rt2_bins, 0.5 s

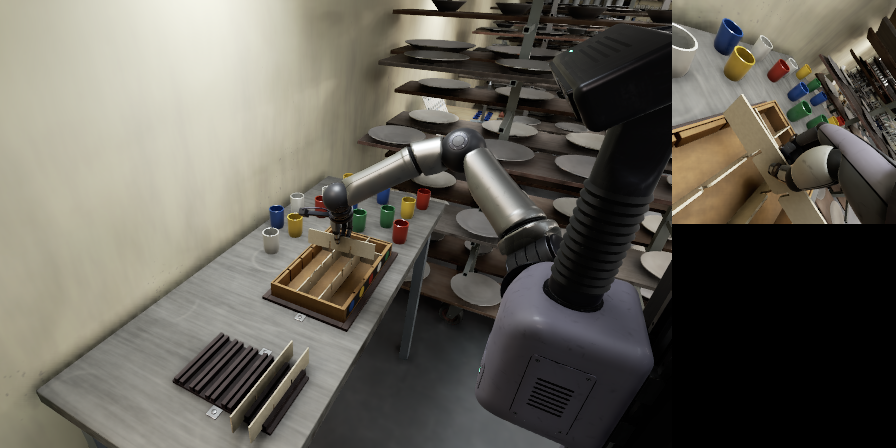R 550 -339 107, 0 1 -100, 25 -97 -1, 0, tips 13 36 103, 18 49 105, 4 47 103, -10 46 101. Base. Camera 150 493 696, 38 -77 -50, -89 -46 4

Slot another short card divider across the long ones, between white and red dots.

0 129 124 123 128 128 128 255 128 128 128 128 128 128 128 128 128 128 128 128 128 128 128
